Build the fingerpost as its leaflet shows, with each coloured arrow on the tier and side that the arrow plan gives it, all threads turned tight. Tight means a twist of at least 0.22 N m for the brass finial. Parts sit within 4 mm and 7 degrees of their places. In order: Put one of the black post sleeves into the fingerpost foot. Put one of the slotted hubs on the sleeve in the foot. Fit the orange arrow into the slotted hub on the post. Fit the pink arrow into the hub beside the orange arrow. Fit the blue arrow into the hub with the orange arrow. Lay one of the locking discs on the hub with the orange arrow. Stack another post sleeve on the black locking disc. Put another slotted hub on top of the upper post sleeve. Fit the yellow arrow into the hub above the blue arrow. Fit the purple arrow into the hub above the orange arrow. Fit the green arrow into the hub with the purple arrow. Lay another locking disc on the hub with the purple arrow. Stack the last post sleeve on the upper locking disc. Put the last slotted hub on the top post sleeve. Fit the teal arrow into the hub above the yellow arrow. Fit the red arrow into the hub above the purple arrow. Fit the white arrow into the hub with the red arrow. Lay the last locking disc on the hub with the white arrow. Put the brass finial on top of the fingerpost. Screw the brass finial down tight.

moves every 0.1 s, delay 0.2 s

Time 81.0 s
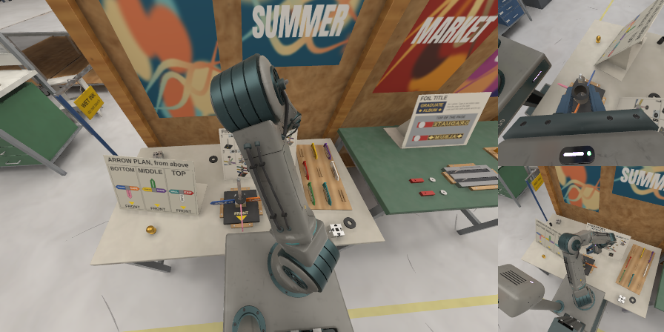C553 R499632347441570460444499583028e499537310

hold
hold
hold
R487500490
R474502481
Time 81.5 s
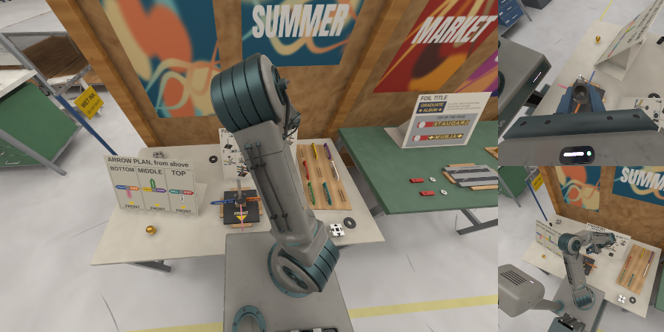C553 R499632347440570460444500583028e500537310

R471506478499500501500
R477511484
R488516492
R496518497e488510508
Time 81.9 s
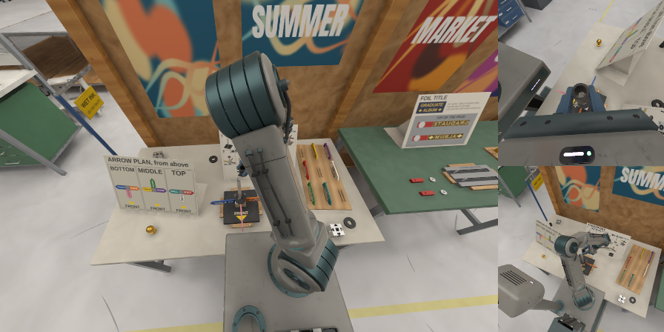C553 R492632342440570460444500583028e498535304

R500520500e487513513
R500525500
R501535500
R501544500
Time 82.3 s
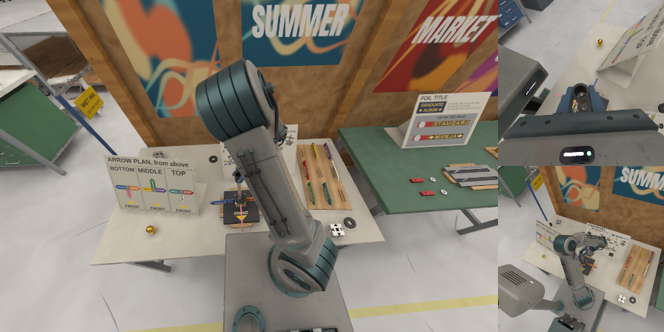C553 R487640338440569459444500583028e494538307

R501550500e482535532
R501551500e482538531
R501550499e485539530
R501547500e489537527
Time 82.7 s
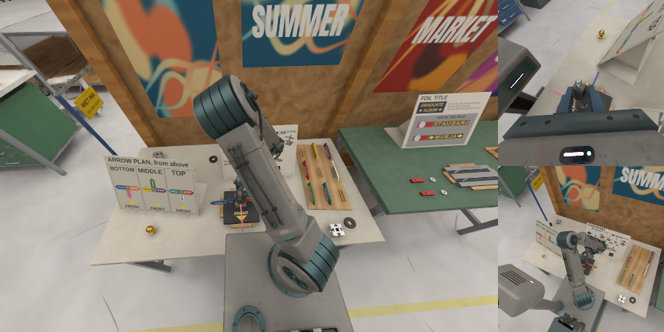C553 R487657338440568459444500583028e488550319

R501537500e492530520
R501524499
R501511499
hold
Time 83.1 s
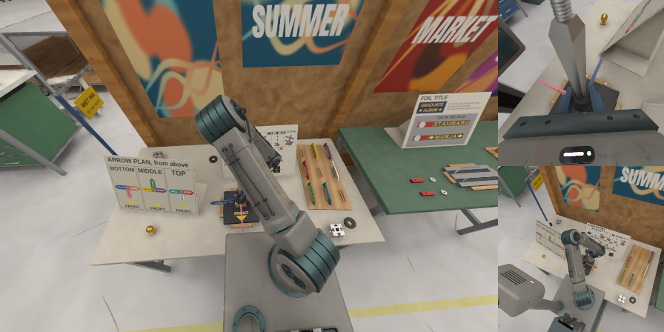C553 R487677338439568459444500583028e483565330

hold
R501501499500500499526
hold
hold
